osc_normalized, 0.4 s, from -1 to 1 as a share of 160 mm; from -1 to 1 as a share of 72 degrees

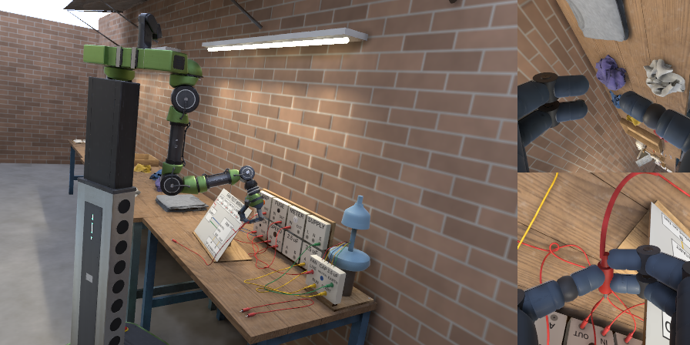R 304 -489 227, -9 6 -99, -17 98 8, 2, tips 0 -8 125, 12 11 130, -12 11 130. L 362 505 418, 75 -1 -66, -47 69 -55, 24, tips 0 21 130, 12 -20 131, -12 -20 130. Base. Camera -1180 -1410 808, 84 51 -19, 54 -83 13

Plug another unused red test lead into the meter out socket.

[0.459, -0.434, -0.186, -0.005, -0.113, -0.205, 1.00, 0.000, 0.000, 0.000, 0.000, 0.000, 0.000, 0.000, 0.000, 0.000, 0.001, -0.003, 0.001, 0.000, 0.000, 0.000, 0.61, 0.000, 0.000, 0.000, 0.000, 0.000, 0.000, 0.000, 0.000, 0.000, 0.000, 0.000, 0.000]
